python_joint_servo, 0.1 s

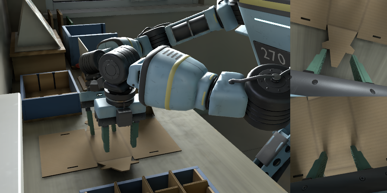R joints 86 37 -61 76 84 -77 124, 593 -207 778, 3 41 -91, 100 -7 0, 55. L joints 102 2 -69 57 -112 94 -43, 607 1 847, 0 -8 -100, -100 6 -1, 56. Torso joints 383. Camera 816 655 1268, -36 -85 -40, -92 39 0
right.servo_j([1.505, 0.648, -1.063, 1.321, 1.460, -1.347, 2.163])
right.gripper.move(0.055)
left.servo_j([1.780, 0.036, -1.203, 0.998, -1.963, 1.633, -0.748])
left.gripper.move(0.056)
torso.move(0.383)

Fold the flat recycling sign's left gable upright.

right.servo_j([1.502, 0.640, -1.068, 1.305, 1.459, -1.347, 2.155])
right.gripper.move(0.056)
left.servo_j([1.765, 0.052, -1.234, 0.991, -1.985, 1.629, -0.763])
